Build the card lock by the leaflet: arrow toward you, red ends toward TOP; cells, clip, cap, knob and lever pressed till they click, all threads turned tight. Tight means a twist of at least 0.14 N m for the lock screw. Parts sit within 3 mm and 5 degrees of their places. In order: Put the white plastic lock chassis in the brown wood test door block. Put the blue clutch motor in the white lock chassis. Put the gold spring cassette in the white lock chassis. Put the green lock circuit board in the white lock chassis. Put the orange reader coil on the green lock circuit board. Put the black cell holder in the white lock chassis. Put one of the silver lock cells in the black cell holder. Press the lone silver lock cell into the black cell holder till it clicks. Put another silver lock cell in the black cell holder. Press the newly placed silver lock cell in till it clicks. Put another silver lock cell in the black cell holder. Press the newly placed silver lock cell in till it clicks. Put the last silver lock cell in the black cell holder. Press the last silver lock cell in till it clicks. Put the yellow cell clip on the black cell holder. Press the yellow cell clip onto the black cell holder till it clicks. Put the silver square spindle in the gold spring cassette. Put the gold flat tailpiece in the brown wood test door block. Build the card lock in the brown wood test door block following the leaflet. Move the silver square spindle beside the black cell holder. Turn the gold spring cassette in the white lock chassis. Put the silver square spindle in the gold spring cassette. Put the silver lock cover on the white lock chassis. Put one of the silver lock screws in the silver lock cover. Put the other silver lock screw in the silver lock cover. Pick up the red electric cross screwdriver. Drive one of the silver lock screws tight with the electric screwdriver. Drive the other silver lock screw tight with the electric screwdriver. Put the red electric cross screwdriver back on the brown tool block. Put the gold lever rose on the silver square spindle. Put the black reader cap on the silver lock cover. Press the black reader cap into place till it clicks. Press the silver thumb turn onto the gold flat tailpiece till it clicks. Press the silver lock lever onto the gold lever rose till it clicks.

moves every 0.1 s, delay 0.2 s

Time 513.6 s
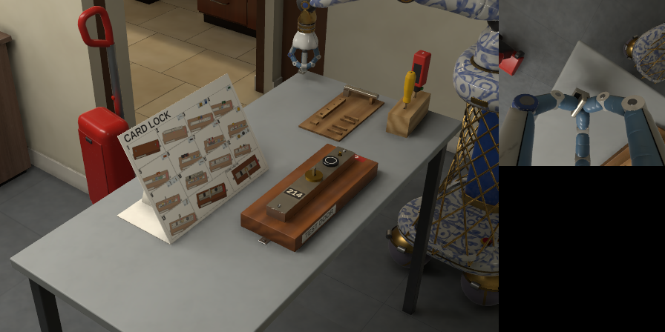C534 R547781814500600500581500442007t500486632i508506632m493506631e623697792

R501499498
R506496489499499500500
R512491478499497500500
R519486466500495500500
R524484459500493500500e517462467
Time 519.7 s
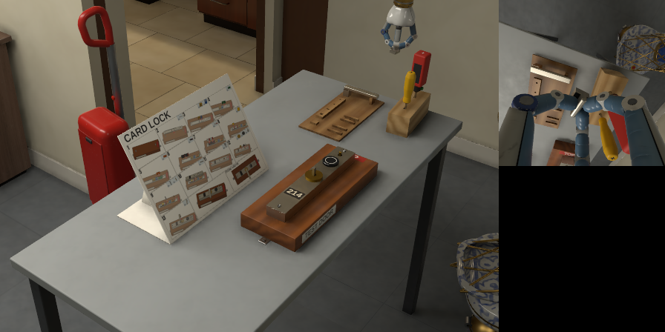C534 R616740768499600500567501426007t500485632i509505632m492505631e688650738

B500500500
B502505496
B505514488
B509525479
B513535471
B517544463
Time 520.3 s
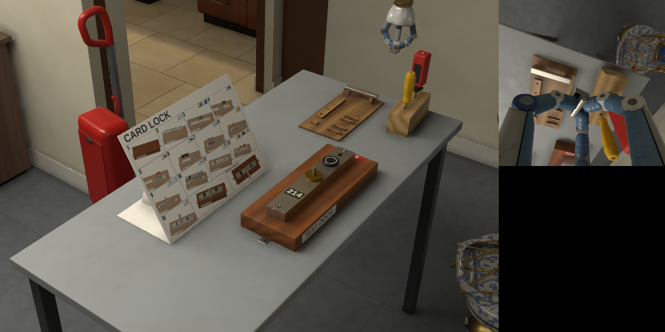C534 R615740768499600500566501425007t500485632i509505632m492505631e686650735

B520551456
B523558450
B525562447
B526564446
B526565445
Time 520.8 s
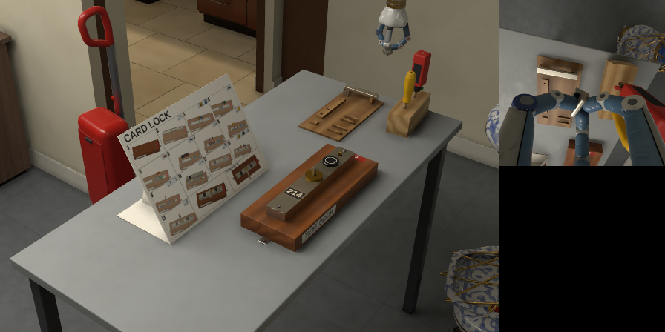C534 R608740765499600500554501416007t500485632i509505632m492505631e672650721

B525563446
B523557451
B521552455
B518546461
B514536470
